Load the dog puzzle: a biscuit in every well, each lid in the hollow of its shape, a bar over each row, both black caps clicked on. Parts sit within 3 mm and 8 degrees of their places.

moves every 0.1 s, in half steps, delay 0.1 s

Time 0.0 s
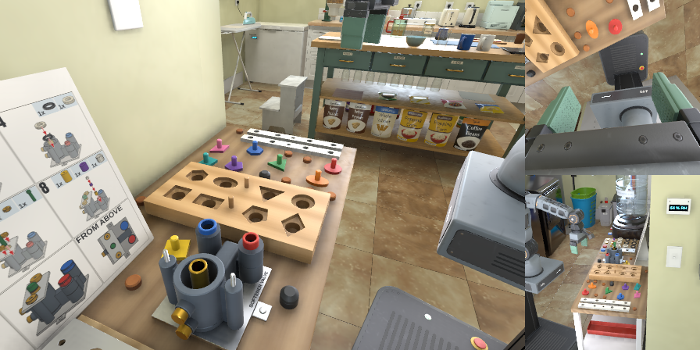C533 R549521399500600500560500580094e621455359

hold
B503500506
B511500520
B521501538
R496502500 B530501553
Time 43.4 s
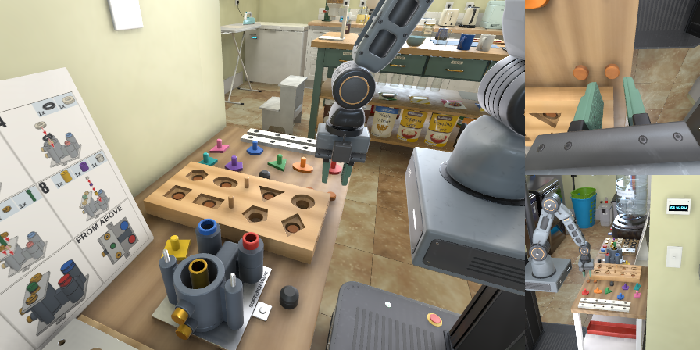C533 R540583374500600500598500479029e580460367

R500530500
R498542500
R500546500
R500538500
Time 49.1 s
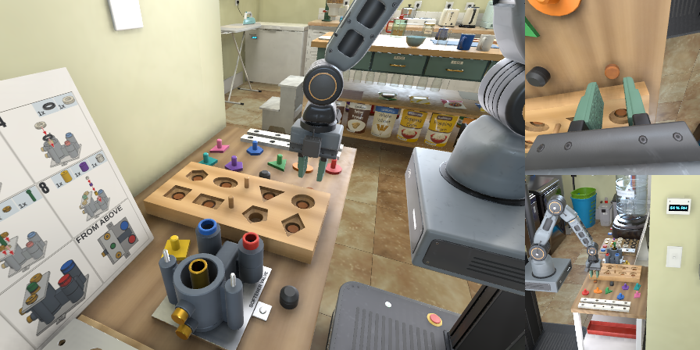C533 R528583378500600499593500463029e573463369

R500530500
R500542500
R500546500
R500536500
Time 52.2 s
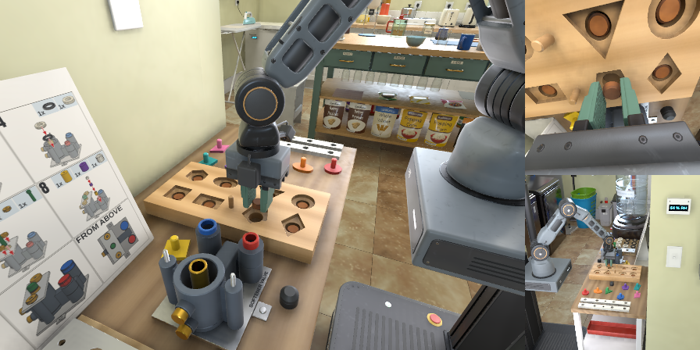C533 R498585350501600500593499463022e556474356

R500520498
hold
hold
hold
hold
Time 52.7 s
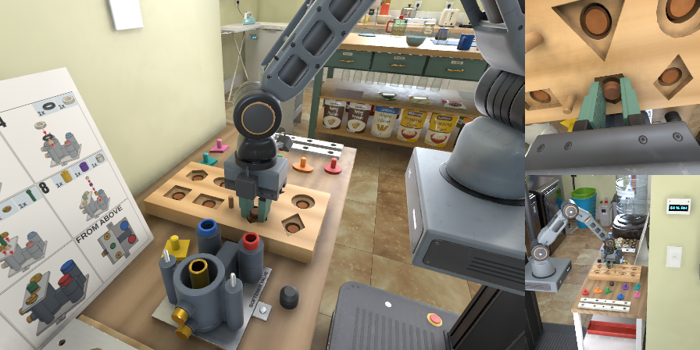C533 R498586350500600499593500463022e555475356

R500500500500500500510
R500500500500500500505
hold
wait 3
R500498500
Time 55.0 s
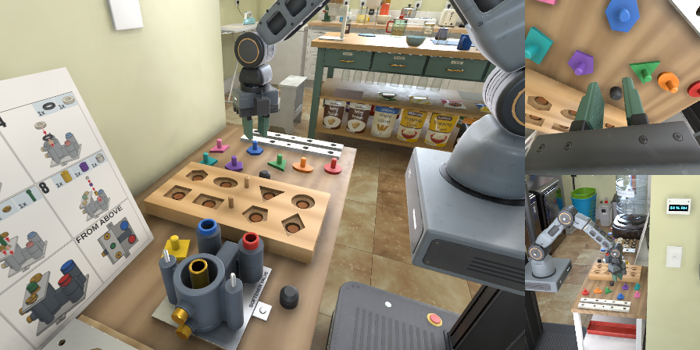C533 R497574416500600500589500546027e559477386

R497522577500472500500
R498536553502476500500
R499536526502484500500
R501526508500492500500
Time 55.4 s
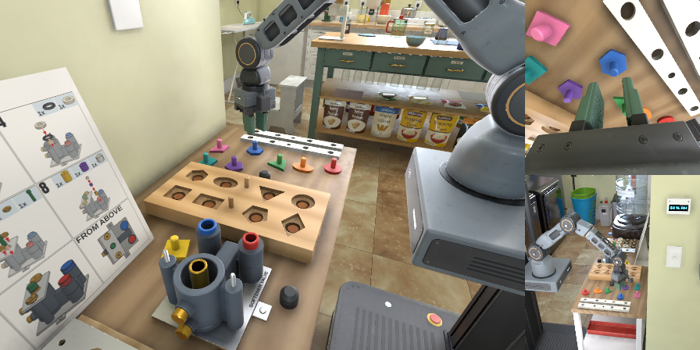C533 R496581428501600500579500561027e556483393

R500514500
R500504500
hold
hold
R500512500
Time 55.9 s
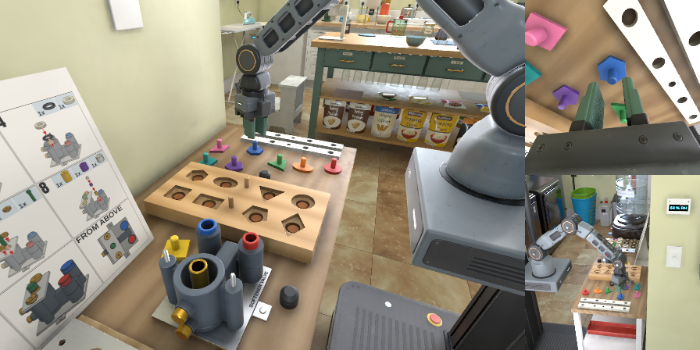C533 R496582428500600500579500561027e555484393

R500526500
R500538500
R500540498
R500532498
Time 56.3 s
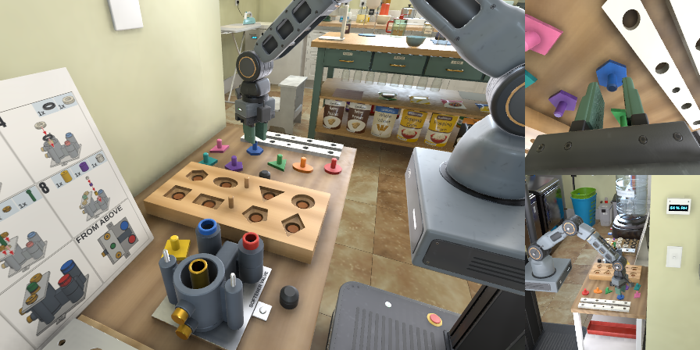C533 R496589428501600500579500561027e553488394

R500520500
R500510500
hold
hold
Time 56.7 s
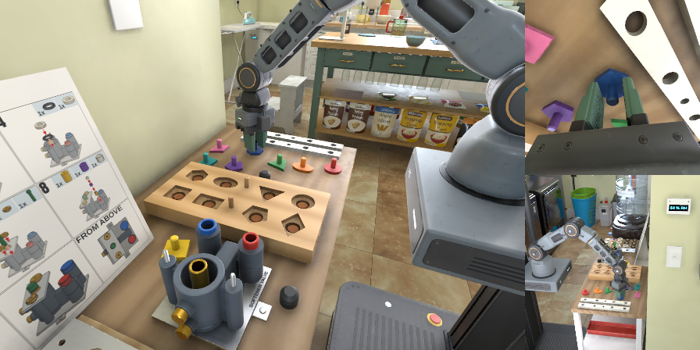C533 R496592428500600500579500561027e552489395

hold
R500498500500498500473
hold
hold
hold
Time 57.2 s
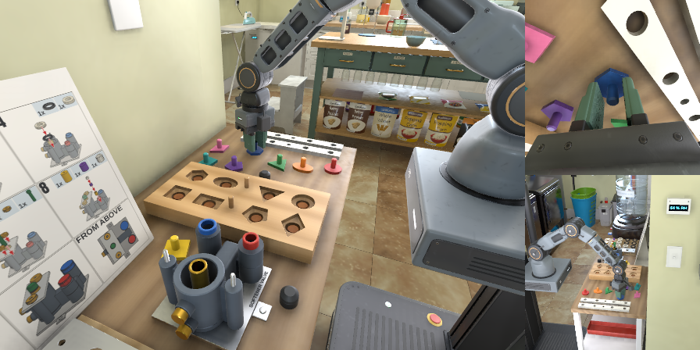C533 R496592428500600500578500562021e552489395

hold
hold
hold
hold
R500494500
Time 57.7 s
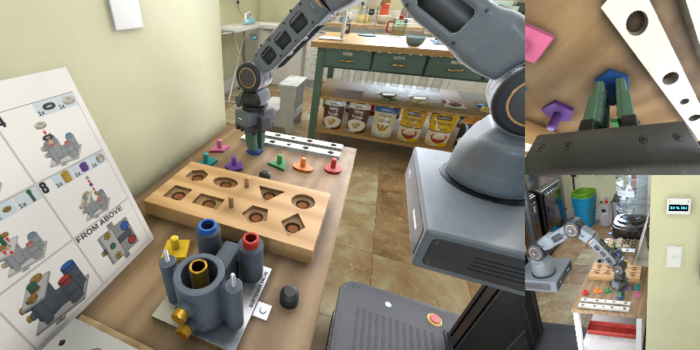C533 R496592428501600500578500562013e552489395

R500482500
R493466491
R483448474
R466448452500498500500
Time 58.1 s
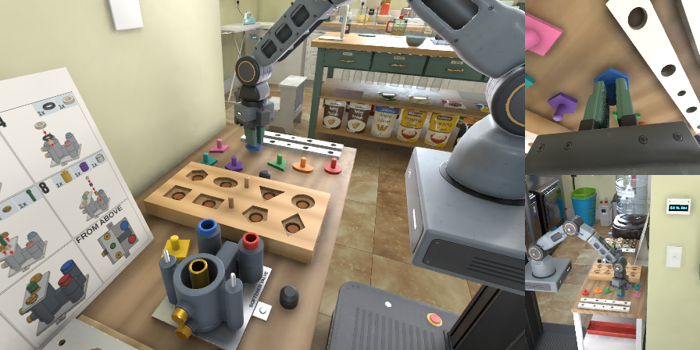C533 R494583424500600500578500562013e553486392

R453462433
R444476420500498500500
R441482417500496500500
R441484417
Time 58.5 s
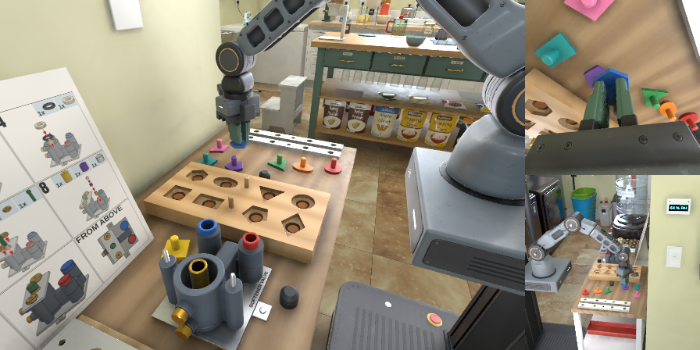C533 R483578409501600500577499564013e550485384

R443486416500496500500
R443488416
R441488417
R449502428498498500500
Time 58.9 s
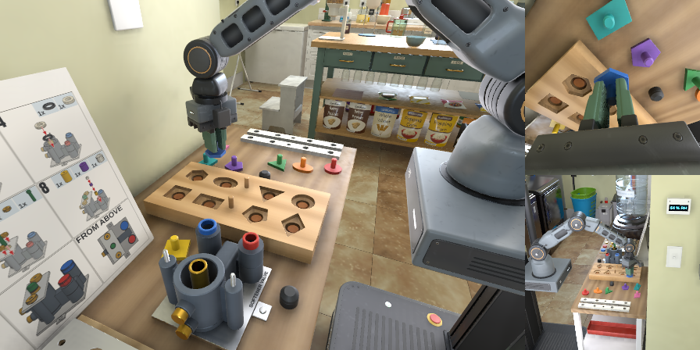C533 R471575391501600501576499565013e544489375

R461520444498496500500
R475530463
R488528483
R498518496
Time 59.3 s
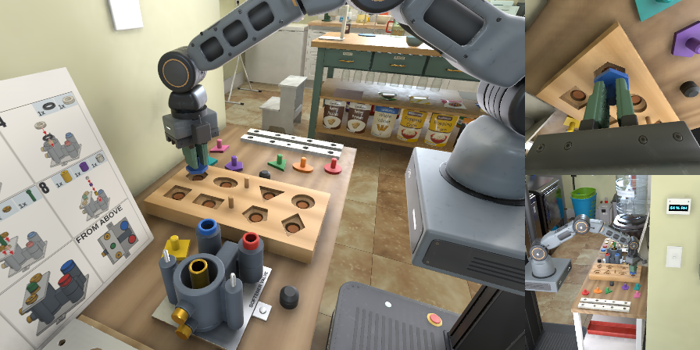C533 R465581382501600500575499566013e540495372

hold
hold
hold
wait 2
R500504500
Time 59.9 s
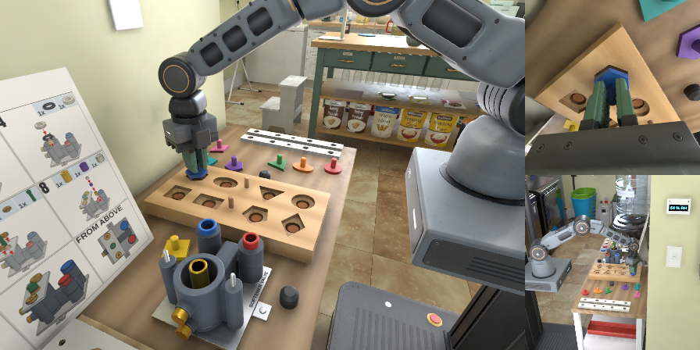C533 R465581382501600500575500566013e540496372

R500508500500498500500
R500510500
R500510500
R500510500
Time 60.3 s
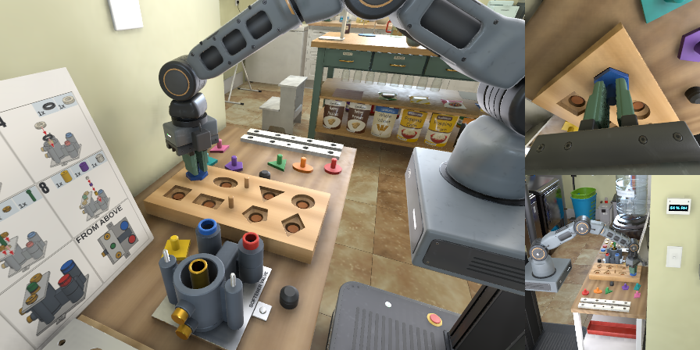C533 R465583382501600500574500567013e539497372

R500510500
hold
hold
hold
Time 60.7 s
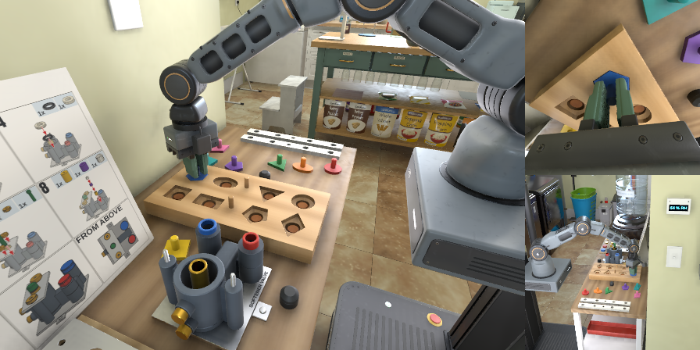C533 R465585382501600500574500567013e539497372

R500500500500500500513
hold
hold
hold
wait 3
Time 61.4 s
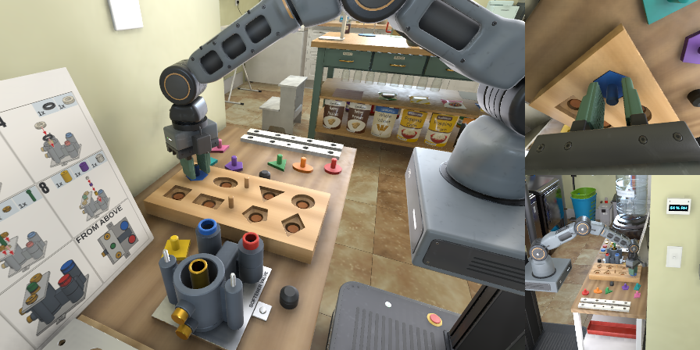C533 R465585382501600500574500567026e539497372

hold
R500494500
R500482500
R501466508500498500500
R502446520500494500500
R505448542500492500500
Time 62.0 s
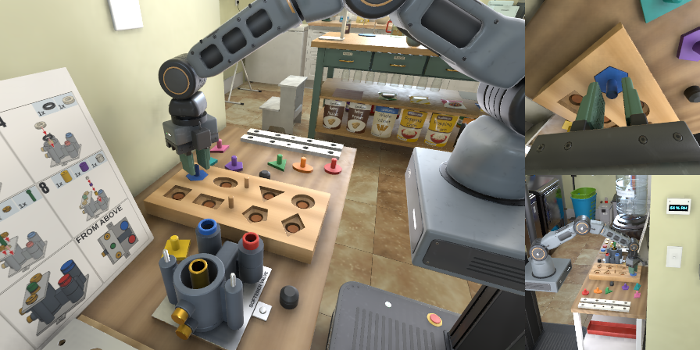C533 R465578384501600500573500568026e541494372

R509466569500488500500
R511486587500486500500
R512496593500486500500
R514500595500486500500
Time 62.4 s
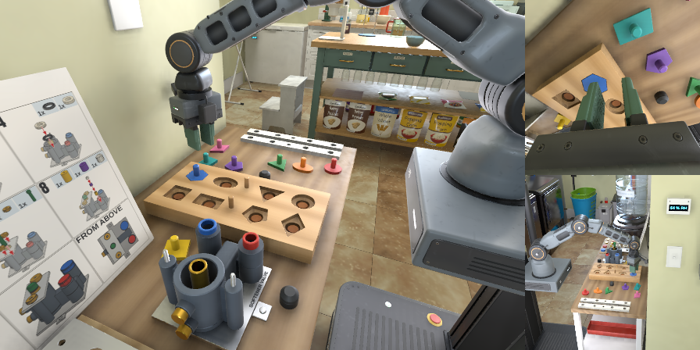C533 R467573401500600500566500575026e543494380

R512502595500486500500
R512504593500488500500
R511510591502488500500
R510520579502488502500
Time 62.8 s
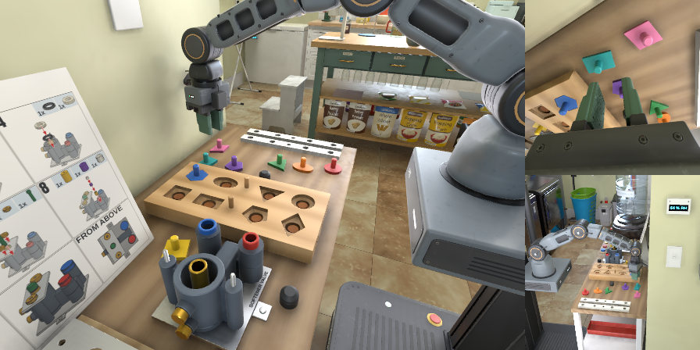C533 R470574422500600500558500581026e543499390

R507534558500488500500
R506538533500492500500
R502532514
R500518502
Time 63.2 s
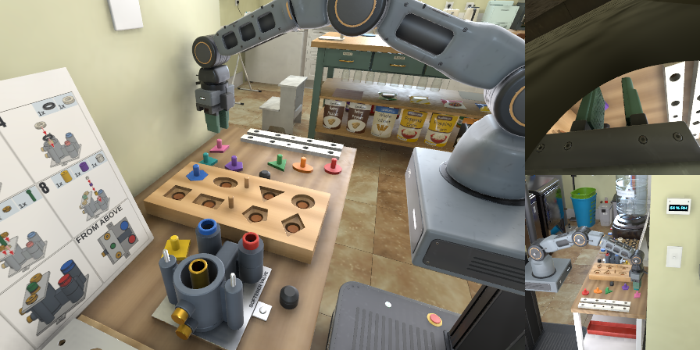C533 R471581430500600500553500585026e542505395

hold
R500500500500498500500
hold
R500500500
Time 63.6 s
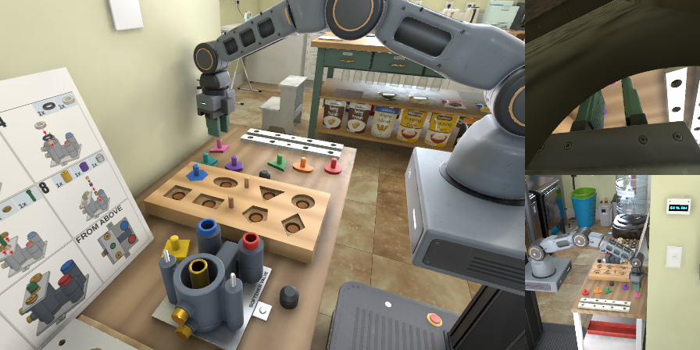C533 R471582430500600500552500585026e542506395

R500508500
R500518500
R500530500
R500540500
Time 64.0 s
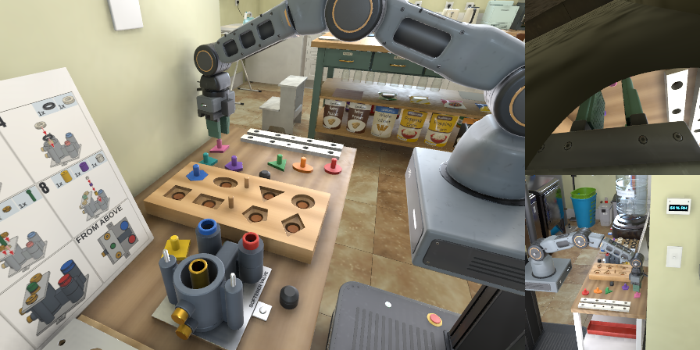C533 R471586430500600500553500585026e542508395

R500536498
R502526498
R502514500
hold
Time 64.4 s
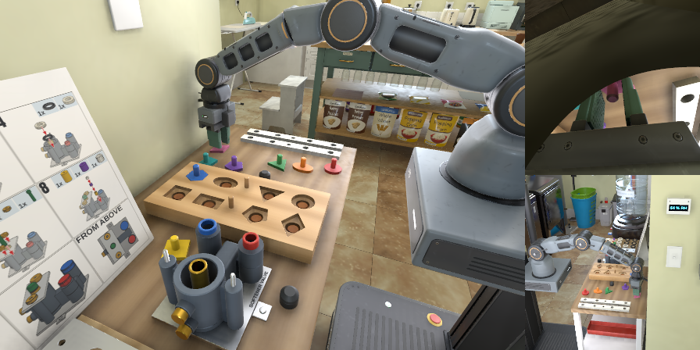C533 R471592430500600500553500585026e541511395

hold
hold
R500500500500500500474
hold
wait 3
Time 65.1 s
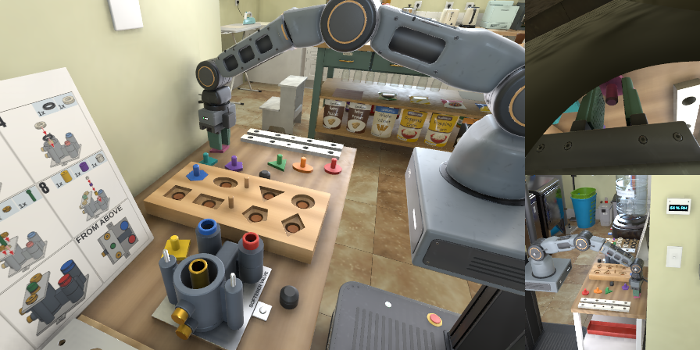C533 R471592430500600500553500585018e541511395

hold
hold
hold
R500492500
R500480500500498500500
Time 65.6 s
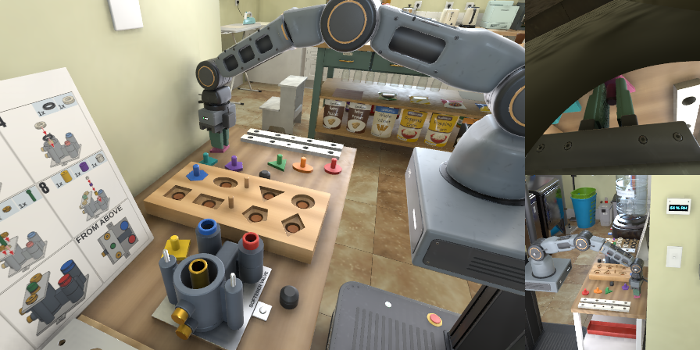C533 R471592430500600500553500585013e541510395

R501460494500496500500
R506436483500492500500
R518428464500486500500
R531434442500484500500
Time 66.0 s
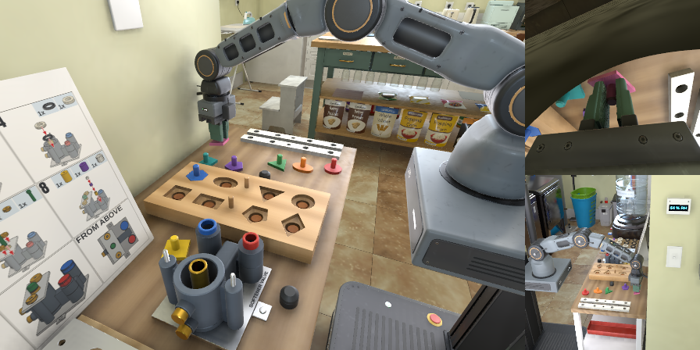C533 R472581427500600500548500587013e544500392

R541452422500484500500
R545470412500486498500
R547484408500486498500
R547494408500484498500
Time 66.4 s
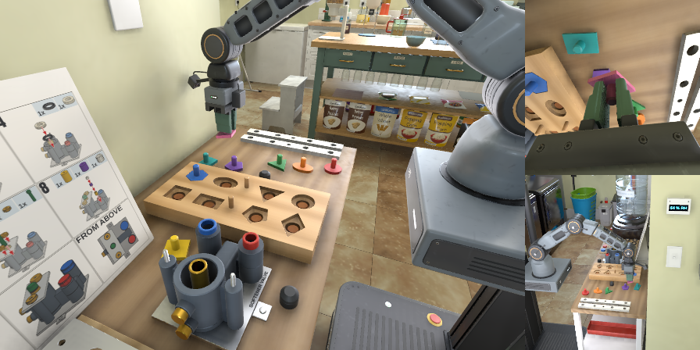C533 R482572408500600500537500593012e552482382

R549498407500484500500
R549500407498484500500
R549500407498484498500
R547500406500484498500
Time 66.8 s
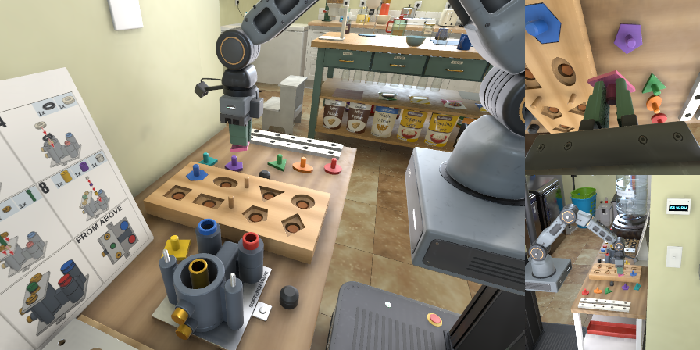C533 R492572390500600500526500596012e559472373

R547500406500486500500
R547500408498484500500
R547500408498484498500
R547500406500484498500
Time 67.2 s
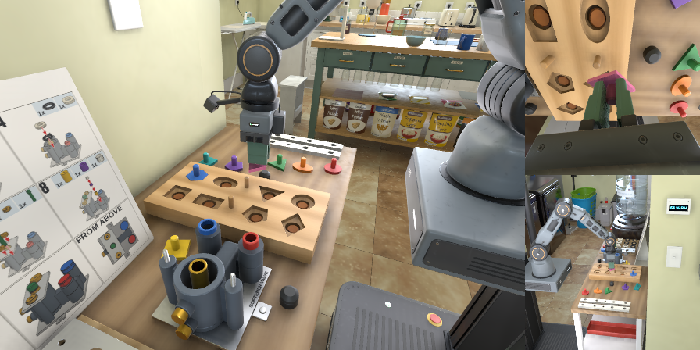C533 R502572370500600500515500599012e566467364

R547504406500484500500
R549510407498484500500
R541522420498486500500
R529536440500488498500
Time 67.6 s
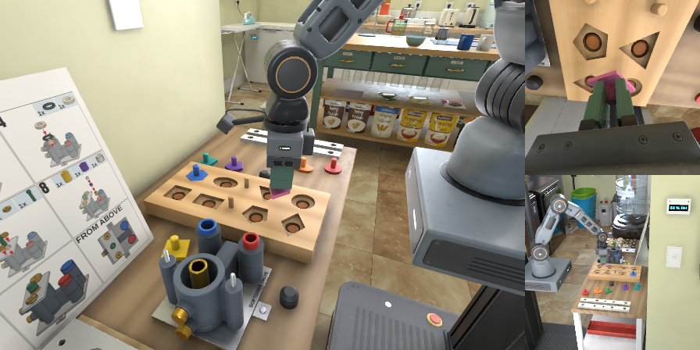C533 R512574350500600500503500600012e571464356

R518542466500492498500
R508534485498494500500
R501520496
hold
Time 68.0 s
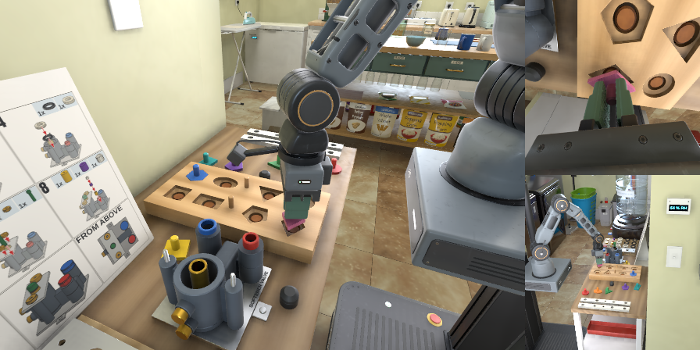C533 R516581343500600500497500600012e567466354

hold
hold
hold
R500504500
R500508500
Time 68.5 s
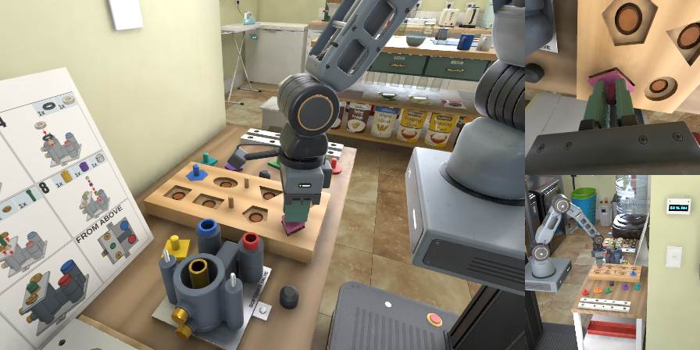C533 R516582343500600500497500600012e567466353

R500510500
R500510502
R500510502
R500508500
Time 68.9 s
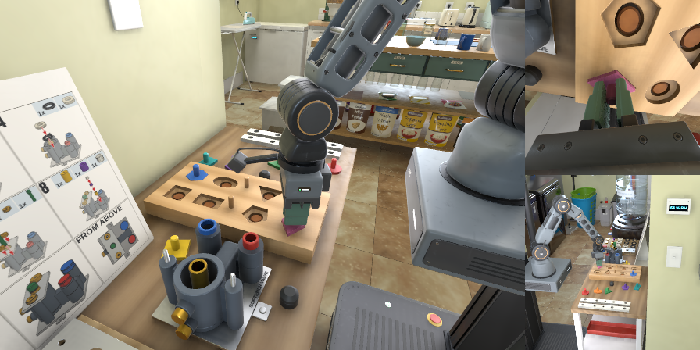C533 R516584344500600500497500600012e565467353

hold
R500502500
hold
hold
R500500500500500498513
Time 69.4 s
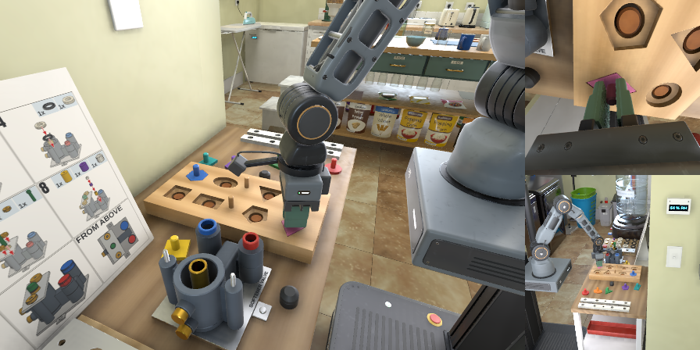C533 R516585343500600500497500600012e565468353

hold
hold
hold
hold
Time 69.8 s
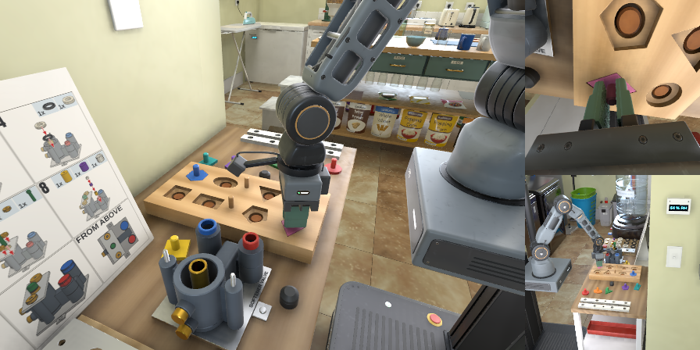C533 R516585343501600500497500600019e564468353

hold
R500498500
R500488500
R500474502
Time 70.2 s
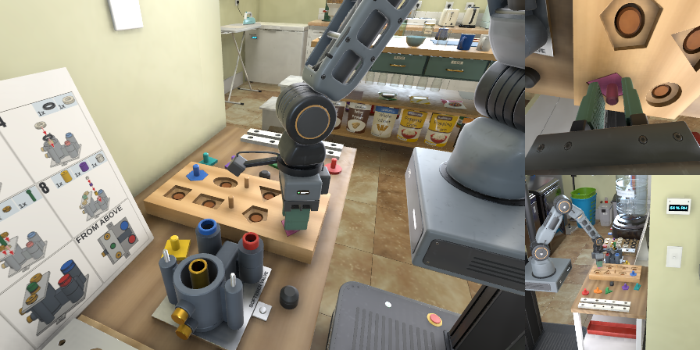C533 R516584343501600500497500600025e565467353

R505452507500496502500
R510436517500494500500
R524446543500492500500
R535470572500492500500
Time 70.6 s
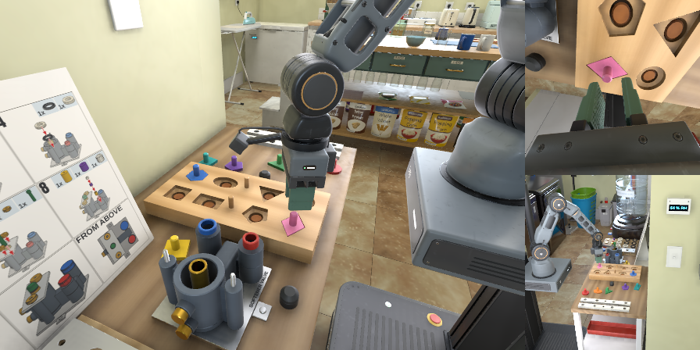C533 R518573348500600500493500600025e575462357

R543490585500490500500
R545500587502490500500
R545504585502490500500
R545504587502490500500
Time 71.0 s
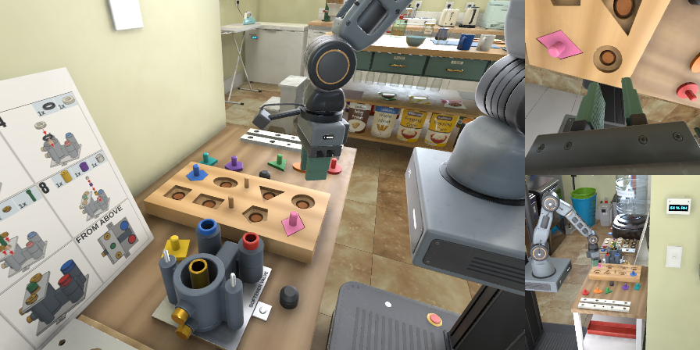C533 R529572369500600500485500599025e582458363

R547504589502490500500
R547506587500490500500
R545506587500490500500
R545506587502488498500
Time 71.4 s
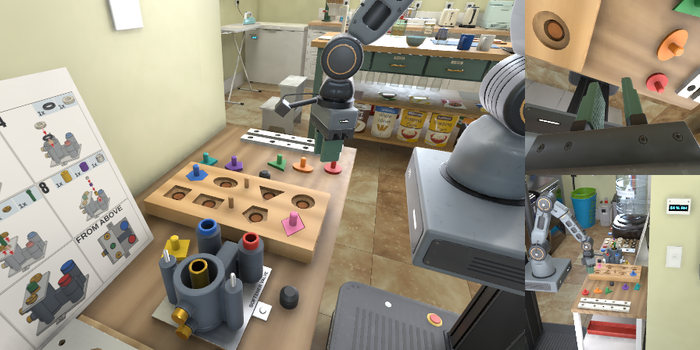C533 R537573385499600499479501598025e587457369

R545508587502488498500
R545516583502490500500
R534530564502492500500
R524540543502492500500
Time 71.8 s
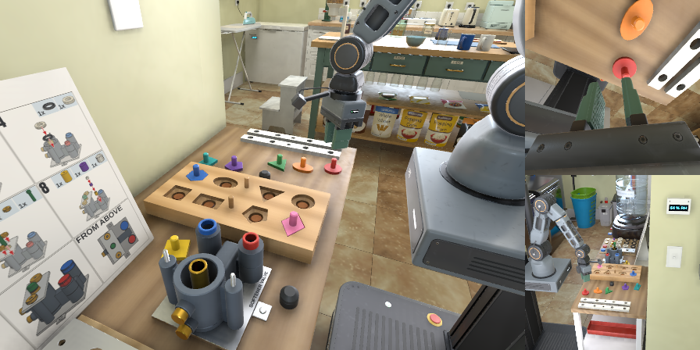C533 R547578403500600499471500596025e587458375

R511538523
R505526509
R500514502
R500504500
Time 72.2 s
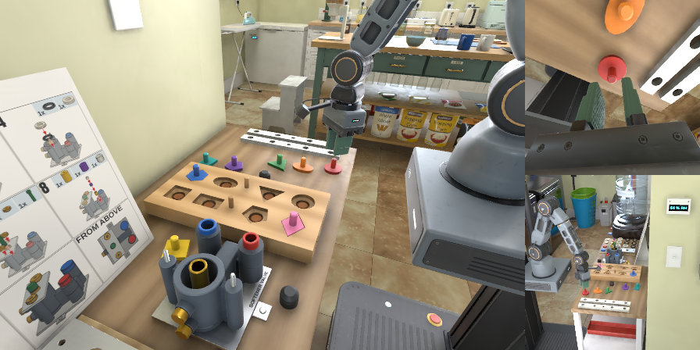C533 R548583405500600500469500595025e583460380

hold
hold
R500514500
R500528500
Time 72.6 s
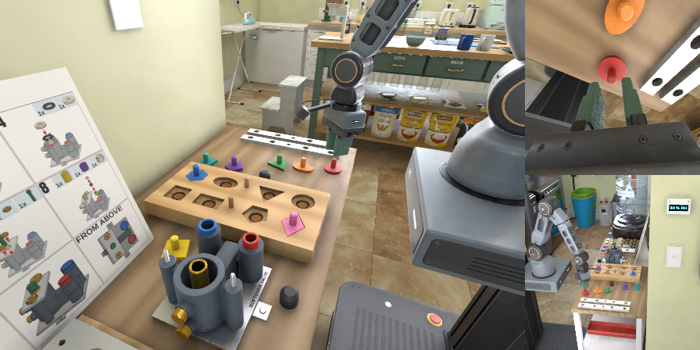C533 R548585405500600500469500595025e582461380

R500538500
R500540498
R500532498
R500518500
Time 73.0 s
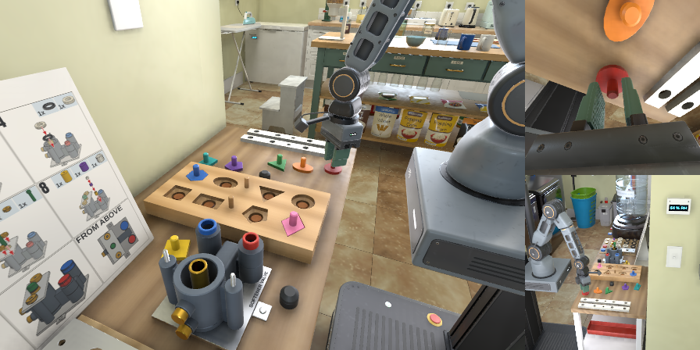C533 R548592405500600500469500595025e576465385

R500508500
hold
hold
hold
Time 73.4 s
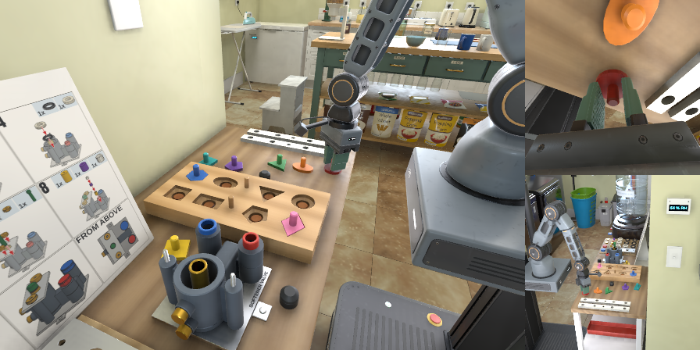C533 R548593405500600500469500595025e575466385

R500500500500498500474
hold
hold
hold
hold
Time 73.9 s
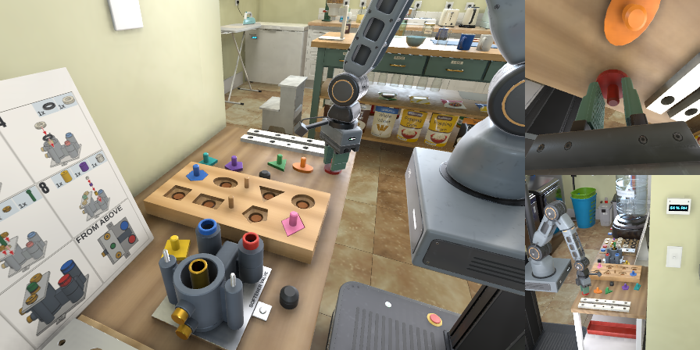C533 R548593405500600500468500595016e575466385

hold
hold
hold
R500496500
R500488500
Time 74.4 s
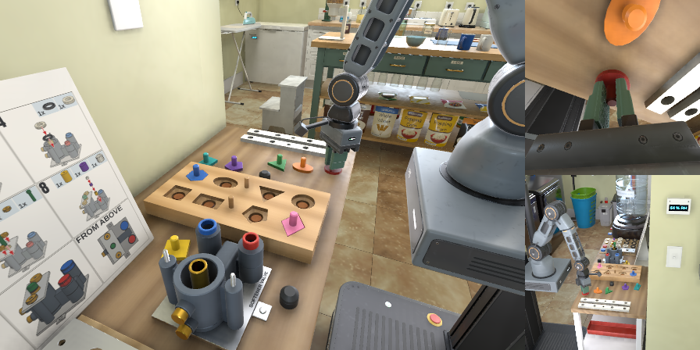C533 R548592405500600500468500595013e575465385

R498476498
R490458485500502500500
R480446466
R469452443500502500500
